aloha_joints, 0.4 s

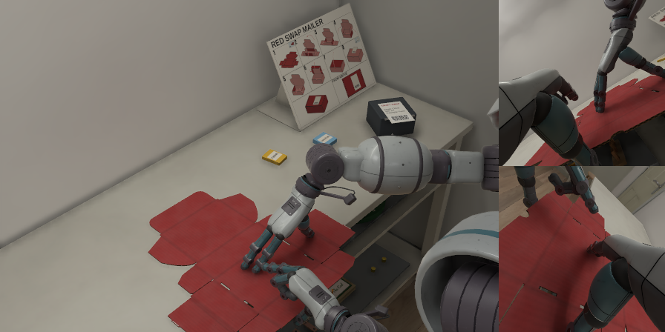R joints 67 39 -55 102 69 -62 -39, 670 -60 8, 13 -3 -99, 12 99 -1, 119, tips 22 -31 144, 33 157 139, 6 170 144. L joints 6 13 -26 128 -52 -36 53, 557 70 39, 71 0 -71, -71 0 -71, 87, tips 21 16 151, 21 -129 153, 8 -54 93. Torso joints 443. Base. Camera -90 835 1154, 56 -57 -60, -71 -70 0
[0.108, 0.224, -0.448, 2.230, -0.914, -0.626, 0.925, 0.73, 0.021, 0.016, 0.151, 0.021, -0.129, 0.153, 0.008, -0.054, 0.093, 1.173, 0.676, -0.968, 1.777, 1.212, -1.079, -0.687, 1.00, 0.022, -0.031, 0.144, 0.033, 0.157, 0.139, 0.006, 0.170, 0.144, 0.443, 0.000, 0.000, 0.000]

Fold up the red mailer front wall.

[0.297, 0.274, -0.497, 2.307, -0.577, -0.958, 0.695, 0.62, 0.021, 0.013, 0.152, 0.021, -0.129, 0.153, 0.008, -0.054, 0.093, 1.162, 0.674, -0.969, 1.763, 1.220, -1.066, -0.702, 1.00, 0.026, -0.024, 0.148, 0.033, 0.156, 0.140, 0.008, 0.168, 0.145, 0.443, 0.000, 0.000, 0.000]
